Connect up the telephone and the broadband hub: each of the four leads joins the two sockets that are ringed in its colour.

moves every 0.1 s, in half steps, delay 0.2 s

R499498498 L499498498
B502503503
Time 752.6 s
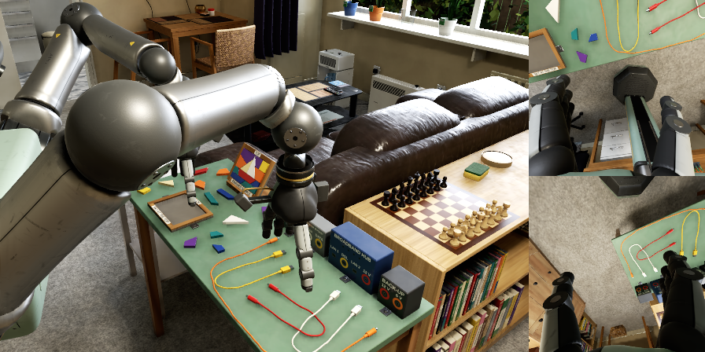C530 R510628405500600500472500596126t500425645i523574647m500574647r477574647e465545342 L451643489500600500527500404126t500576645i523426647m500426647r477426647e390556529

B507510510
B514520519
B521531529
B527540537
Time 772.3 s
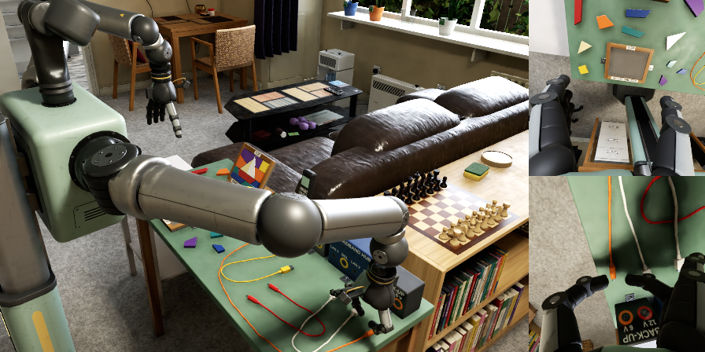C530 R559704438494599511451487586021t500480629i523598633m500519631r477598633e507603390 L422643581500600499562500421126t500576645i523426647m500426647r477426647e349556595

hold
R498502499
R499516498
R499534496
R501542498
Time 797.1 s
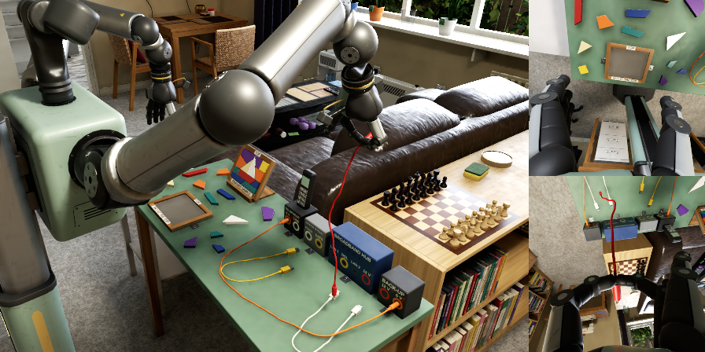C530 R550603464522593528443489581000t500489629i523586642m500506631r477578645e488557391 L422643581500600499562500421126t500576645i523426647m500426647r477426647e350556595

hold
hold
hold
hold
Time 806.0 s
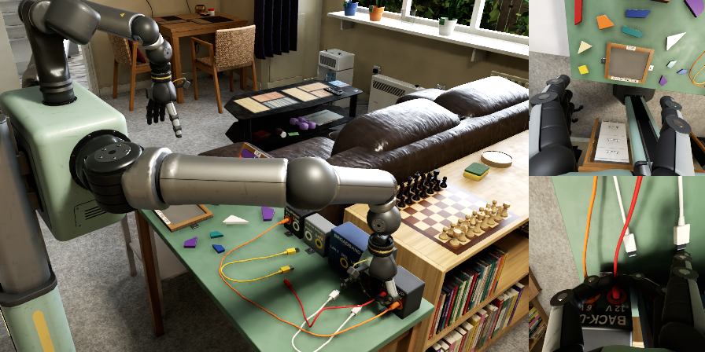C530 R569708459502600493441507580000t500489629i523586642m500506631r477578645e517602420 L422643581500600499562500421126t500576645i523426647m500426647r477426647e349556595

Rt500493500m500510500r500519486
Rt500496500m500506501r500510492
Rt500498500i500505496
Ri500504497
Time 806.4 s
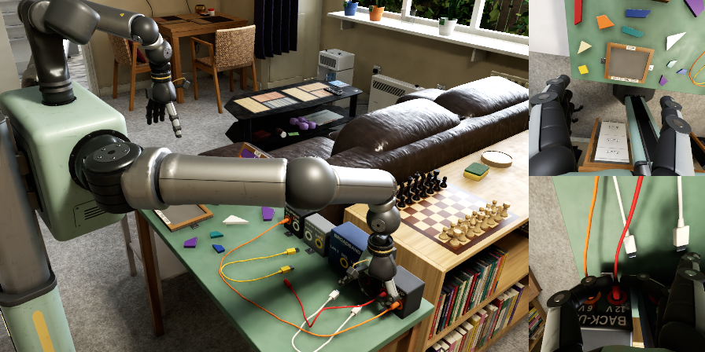C530 R569708458502600493441507580008t500486629i523594636m500512630r477596635e517602420 L422643581500600499562500421126t500576645i523426647m500426647r477426647e349556595

Ri500504497
Ri500504496
Ri500504496
hold
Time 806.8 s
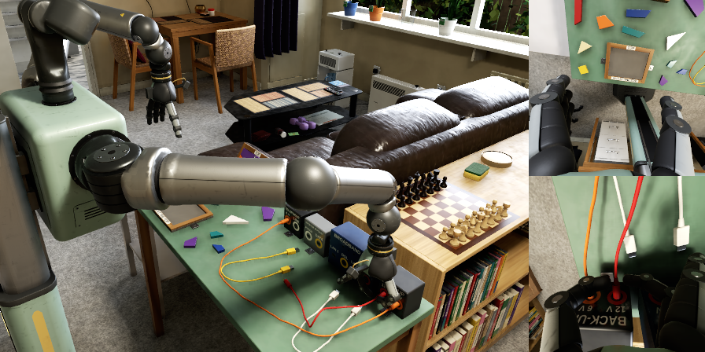C530 R569708458502600493441507580015t500483629i523599632m500516630r477603629e517602420 L422643581500600499562500421126t500576645i523426647m500426647r477426647e349556595

Ri500503498
hold
Ri500504496
R498496499
Ri500502498
hold
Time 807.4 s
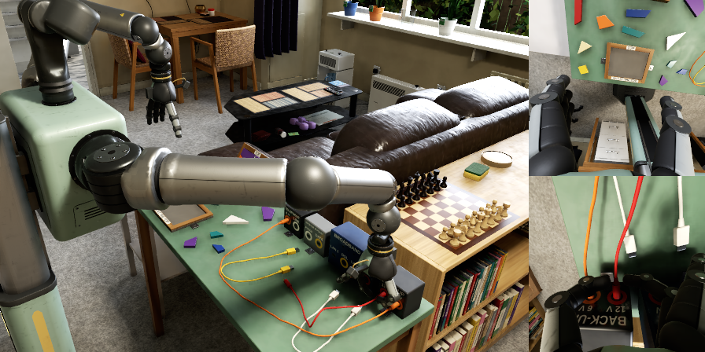C530 R569708458502600493441507580015t500483629i523601631m500516630r477603629e517602420 L422643581500600499562500421126t500576645i523426647m500426647r477426647e349556595

hold
R485482494
R467468491500496500500t500498500m500502500
R450472500503474503500t500497500m500503500
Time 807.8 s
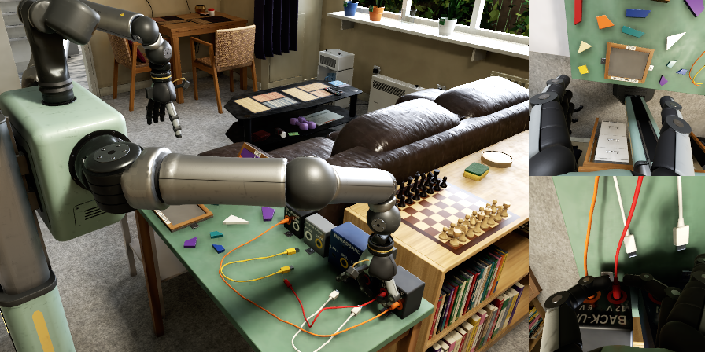C530 R568708458502600493441507580015t500483629i523603629m500516630r477603629e517602420 L422643581500600499562500421126t500576645i523426647m500426647r477426647e349556595

R435486517505450506500
R425496528507438506500
R419500535507432506500
R417500536506430508500
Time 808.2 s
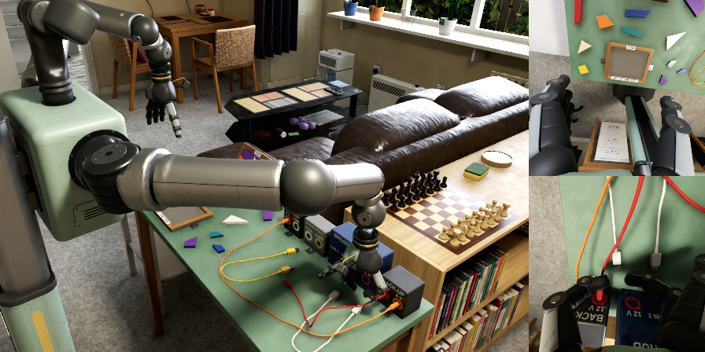C530 R559703459502600495427505568020t500480629i523603629m500518630r477603629e515599411 L421643581500600499562500421126t500576645i523426647m500426647r477426647e349556595

R415500536505430510500
R417500536504432509500e503490518
R419500537501432511500
R419500537501432511500
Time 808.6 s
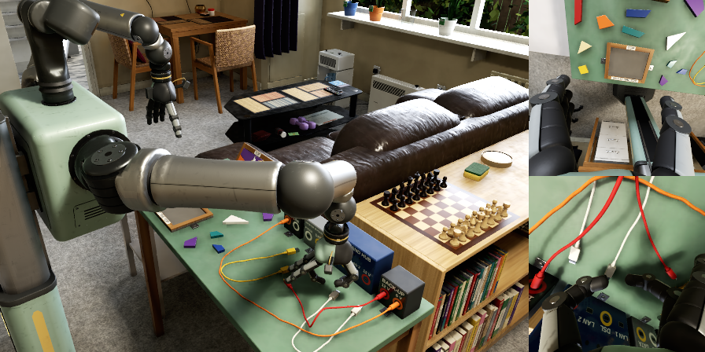C530 R539704468497600499401497516021t500480629i523603629m500519630r477603629e514598408 L422643581500600499562500421126t500576645i523426647m500426647r477426647e350556595

R419502535501434511500
R436500527500448508500
R455500518498464506500
R474500509499480504500
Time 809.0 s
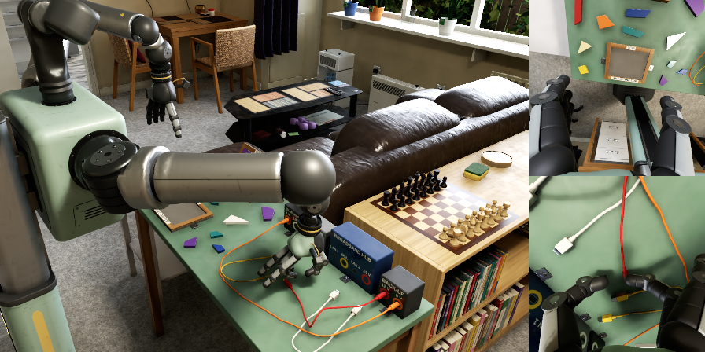C530 R522704475491600496406490467021t500480629i523603629m500519630r477603629e515596414 L422643581500600499562500421126t500576645i523426647m500426647r477426647e350556595

R491498504
hold
hold
hold
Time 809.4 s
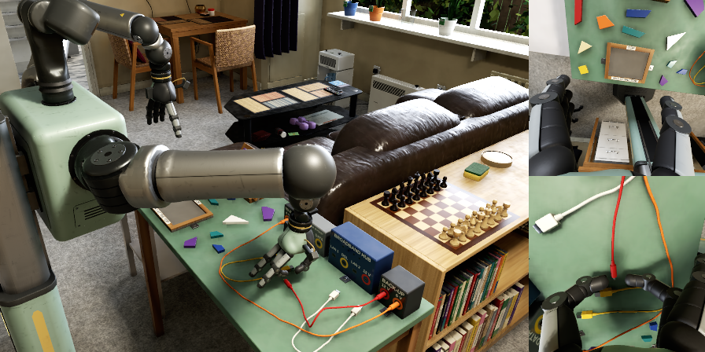C530 R517704478489599494411488455021t500480629i523603629m500519630r477603629e516596418 L422643581500600499562500421126t500576645i523426647m500426647r477426647e350556595

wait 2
R501518498
R501538496e505532506
R499548496
R499544496
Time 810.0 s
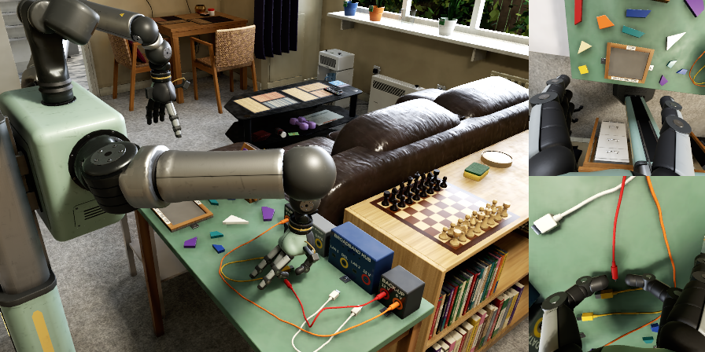C530 R518707477489599494411488455021t500480629i523603629m500519630r477603629e516596418 L421643581500600499562500421126t500576645i523426647m500426647r477426647e350556595

R499534498
R498522499
R498512499
hold
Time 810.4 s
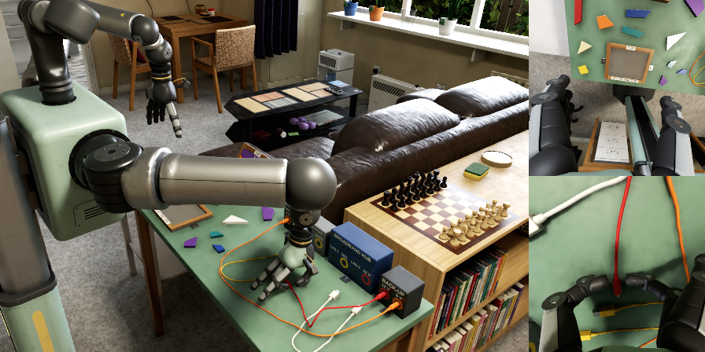C530 R518716477489599494411488455021t500480629i523603629m500519630r477603629e517603420 L422643581500600499562500421126t500576645i523426647m500426647r477426647e350556595

hold
Rt500503500m500499500
Rt500506500m500495500
Rt500506500
Rm500495500
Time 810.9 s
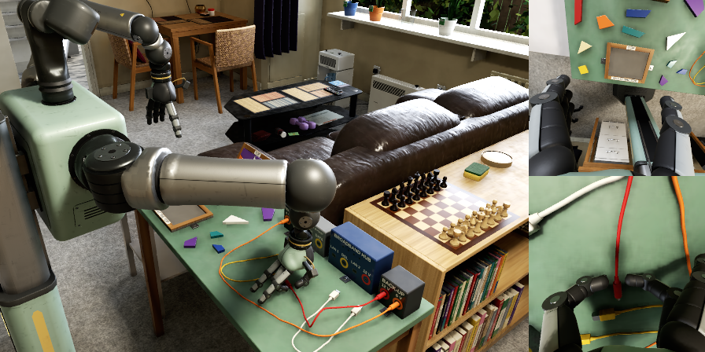C530 R518717477489599494411488455020t500481629i523603629m500518630r477603629e517604420 L422643581500600499562500421126t500576645i523426647m500426647r477426647e350556595

Rt500503500m500495500
Rt500503500m500495500
Rt500503500m500495500
Rt500504500m500495500
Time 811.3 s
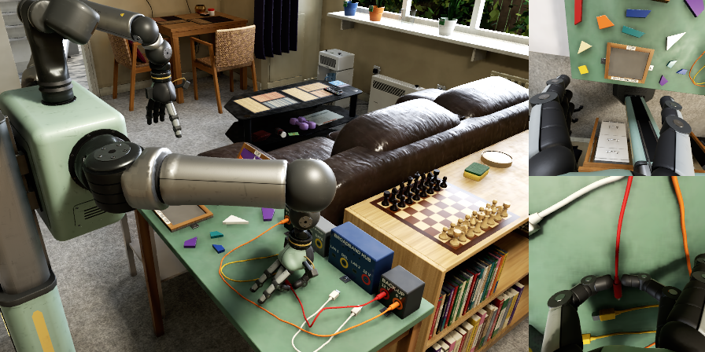C530 R518717477489599494411488455009t500486629i523603629m500512630r477603629e517604420 L422643581500600499562500421126t500576645i523426647m500426647r477426647e350556595

Rt500504500m500495500
Rt500504499m500495500
Rt500501499m500498499
Rt500502497i500496503m500495496r500498502
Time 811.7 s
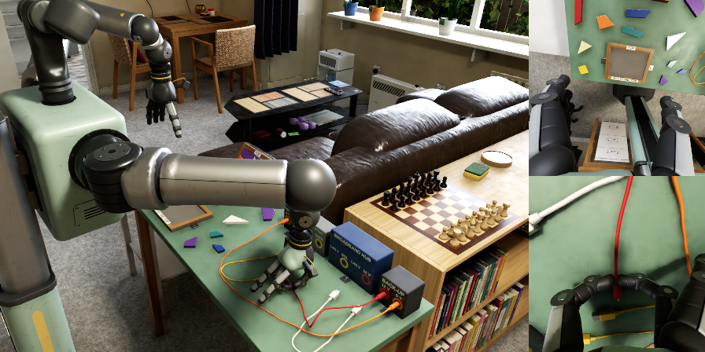C530 R518717477489599494411488455002t500489630i523603629m500508631r477603629e517604420 L422643581500600499562500421126t500576645i523426647m500426647r477426647e350556595

Ri500495504r500496503
Rt500504498i500495504m500493497r500496504
Ri500496503m500493497r500496504
Rt500505498i500496503m500492496r500494505
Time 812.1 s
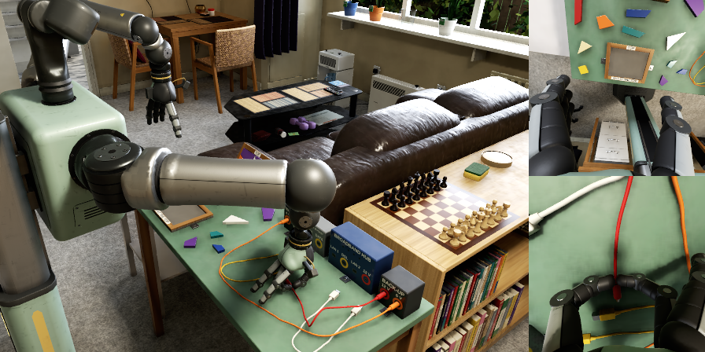C530 R518717477489599494411488455001t500489629i523599631m500507630r477600631e517604420 L422643581500600499562500421126t500576645i523426647m500426647r477426647e350556595

Rt500506497i500495504m500492495r500496503
R498496499m500491494r500497502
R498486499i500495504m500490493
R500474500t500507496i500494504m500489493r500501499
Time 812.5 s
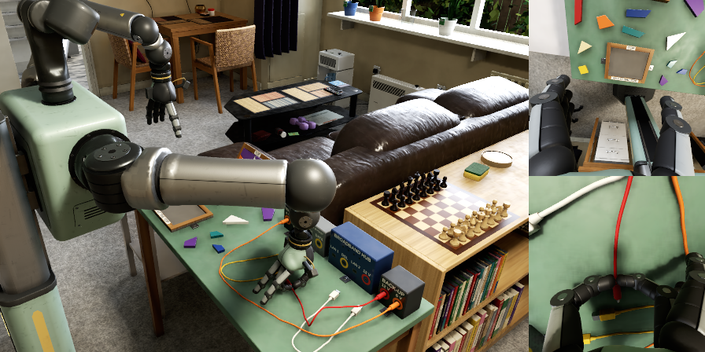C530 R518717477489599494411488455000t500489629i523595635m500507631r477593637e517604420 L422643581500600499562500421126t500576645i523426647m500426647r477426647e350556595

R505458497i500493504r500501499
R514450494501506498500t500508496i500493504m500488492
R526464491499530496500t500508495i500493504m500487492r500502499
R537484488497554495500t500509495m500486491r500502499
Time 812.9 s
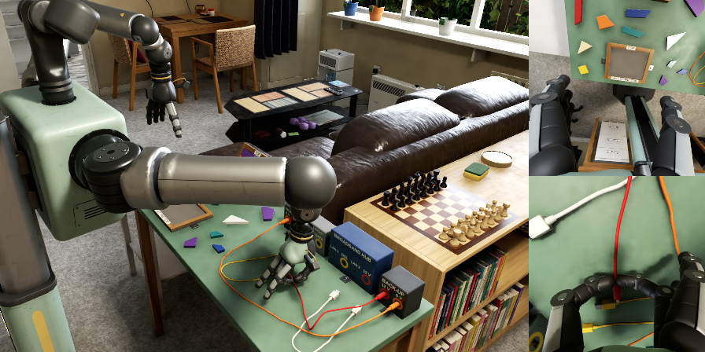C530 R519710477489599495411488456000t500489629i523588640m500507631r477589640e516601419 L422643581500600499562500421126t500576645i523426647m500426647r477426647e350556595

R547496482495566494500t500509494i500494503m500485490
R553500482494570492500e500502494
R556498481494570492500i500496502r500499501e500500500
R555498482493568494500
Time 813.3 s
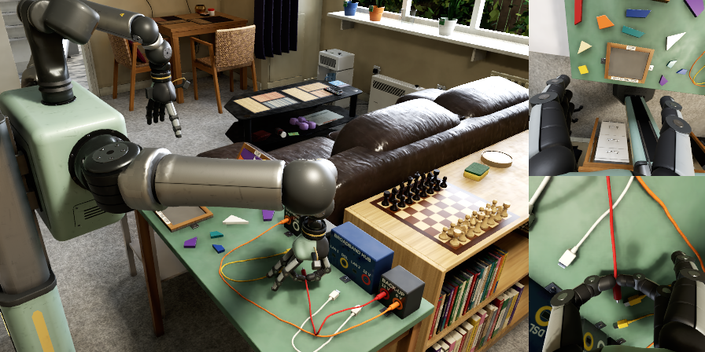C530 R528707474491600496400491495000t500489629i523581643m500507631r477590639e516601414 L422643581500600499562500421126t500576645i523426647m500426647r477426647e350556595

R555498482493568496500
R555498482490568497500
R555498482490568497500
R550500485492566498500
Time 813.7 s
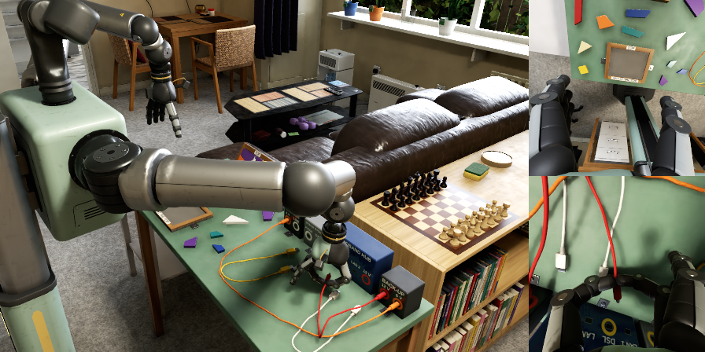C530 R539707471493600495408495540000t500489629i523579645m500507631r477589640e516602414 L422643581500600499562500421126t500576645i523426647m500426647r477426647e350556595

R540500491494550498500
R532500497494534498500
R531500507498518499500
R530504513
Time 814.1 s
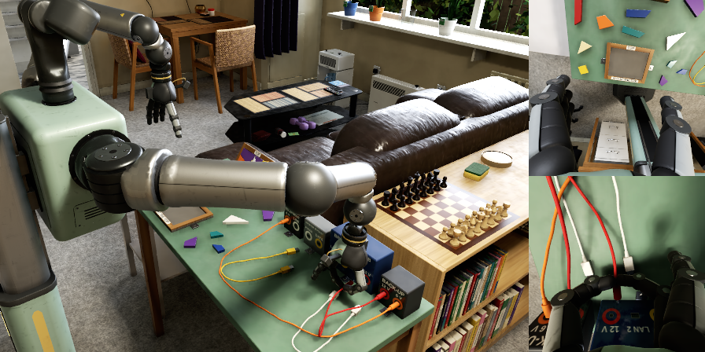C530 R551708467491599493439500579000t500489629i523578645m500507631r477589640e517604419 L422643581500600499562500421126t500576645i523426647m500426647r477426647e350556595

R518502509
hold
hold
R498498499
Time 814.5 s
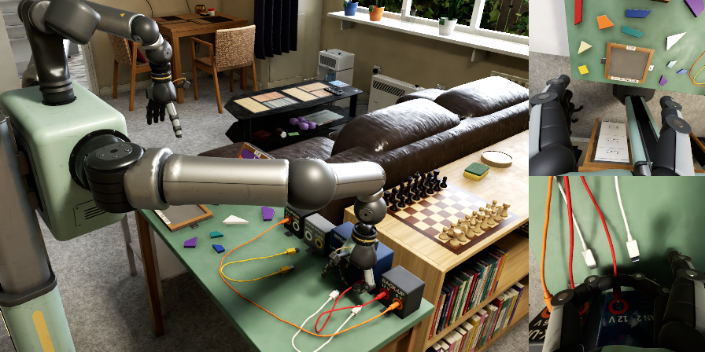C530 R556708469490599493443500582000t500489629i523578645m500507631r477589640e517606425 L422643582500600499562500421126t500576645i523426647m500426647r477426647e349556595

hold
R498498499
hold
hold
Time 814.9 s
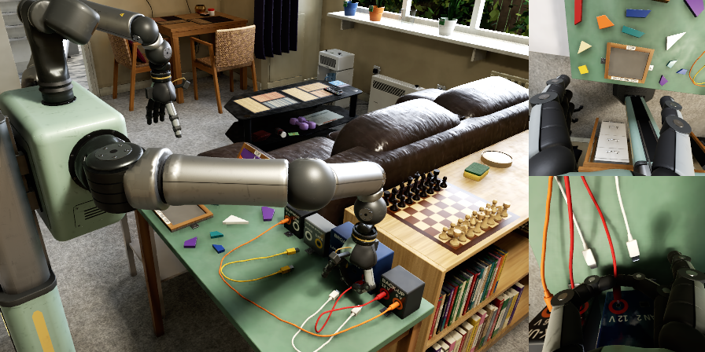C530 R556708469490599493443500582000t500489629i523578645m500507631r477589640e517606425 L422643581500600499562500421126t500576645i523426647m500426647r477426647e349556595

hold
R500498500498500501500
R501498502497502503500
R501500504496502505500
R501500502496502505500
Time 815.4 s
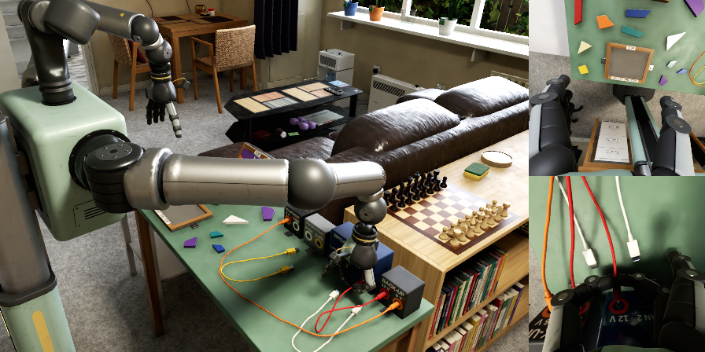C530 R556708469490599493443500582000t500489629i523578645m500507631r477589640e518606426 L422643581500600499562500421126t500576645i523426647m500426647r477426647e349556595

R502498501
R504498501
R505498504
R505498504
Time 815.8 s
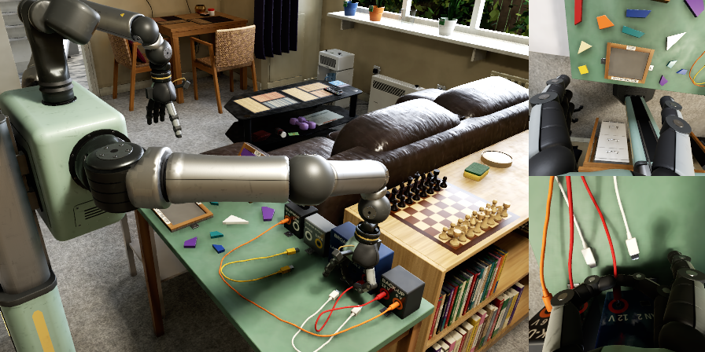C530 R557709470487599490444500583000t500489629i523578645m500507631r477589640e518607430 L422643581500600499562500421126t500576645i523426647m500426647r477426647e349556595

R507498504503500497500
R509496507506498493500
R509496507507498491500e498492487
R509494507507498491500e499490487
